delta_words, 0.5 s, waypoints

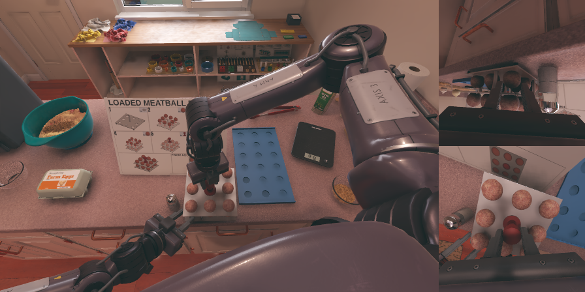R -31 573 285, 0 100 0, 91 0 41, 32. L -109 640 196, 47 58 67, -82 0 57, 34. Base. Head -23 53. Camera 693, 0 80 60, 100 0 0

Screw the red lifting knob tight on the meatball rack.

R right 0 cw 60 close 32 L right 0 B500500500
